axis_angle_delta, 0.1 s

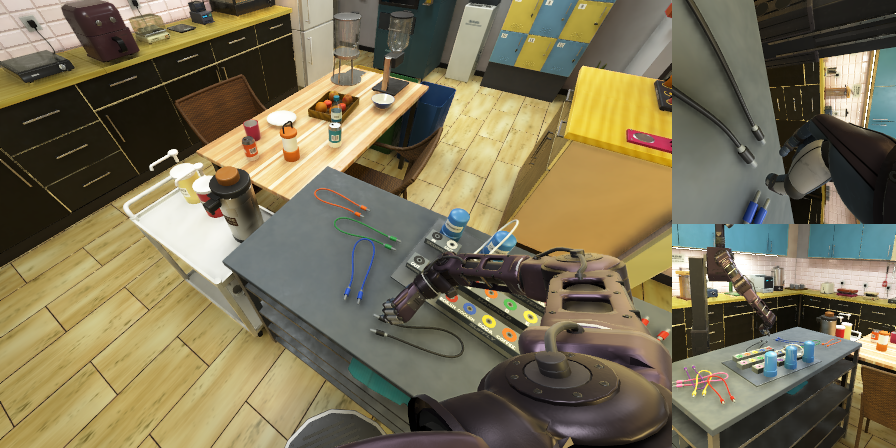R 345 -252 64, 46 44 -77, -69 72 0, 16, tips 13 20 104, 12 59 106, 5 37 62, -9 34 55, -18 33 51. Base. Head -20 50. Camera 123 -30 758, 61 -22 -76, -34 -94 0

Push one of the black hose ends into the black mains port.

position: -0.5 0.0 -1.9; rotation: -0.24 0.10 0.96 3.6; thumb: 0.0 0.0 0.0; index: 0.0 0.0 0.0; middle: 0.0 0.0 0.0; ring: 0.0 0.0 0.0; little: 0.0 0.0 0.0
base: 0.0 0.0 0.0
